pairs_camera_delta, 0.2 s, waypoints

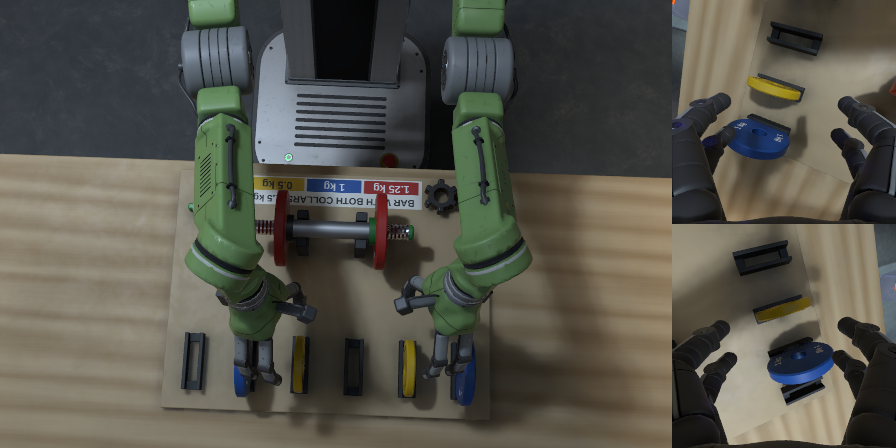R -86 168 1177, 20 52 83, -30 84 -46, 101, tips 18 -59 147, 18 59 146, -18 59 147, -18 -59 147. L 135 160 1175, -22 51 83, -24 -86 46, 101, tips 18 59 146, 18 -58 147, -18 -59 147, -18 59 147. Base. Camera 1327, 0 -23 -97

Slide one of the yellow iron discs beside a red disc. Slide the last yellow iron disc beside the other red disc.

R: position x=-1 y=+14 z=+11 rotation rx=+0.1 ry=-4.3 rz=-7.5 thumb thumb_x=+0 thumb_y=+1 thumb_z=+0 index index_x=+0 index_y=+0 index_z=+0 middle middle_x=+0 middle_y=+0 middle_z=+0 ring ring_x=+0 ring_y=+0 ring_z=+0 | L: position x=+6 y=+21 z=+15 rotation rx=-0.2 ry=+4.3 rz=+7.5 grip=+1 thumb thumb_x=+0 thumb_y=+0 thumb_z=+0 index index_x=+0 index_y=+0 index_z=+0 middle middle_x=+0 middle_y=+0 middle_z=+0 ring ring_x=+0 ring_y=+0 ring_z=+0 | base forward=+0 left=+0 turn_left=+0.0
